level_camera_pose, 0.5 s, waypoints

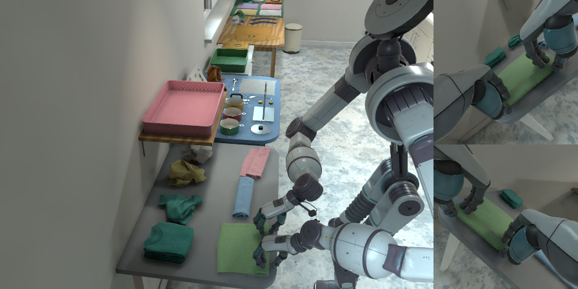R 192 1119 1047, -15 99 2, -99 -15 -7, 15, tips 21 41 153, 30 75 154, 6 76 155. L 178 1119 888, -15 99 0, 95 14 -28, 14, tips 21 -40 153, 30 -75 155, 6 -75 154. Base. Camera 1892, -1 56 83, 100 1 0
R548780512485599502401485493015t500500500i500500500m500500500 L544780472485599500595514472014t500500500i500500500m500500500 B500500500

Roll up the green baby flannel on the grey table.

R548782512484599502401484493014m500498499 L545782472485599500595515472013t500499500i500501500
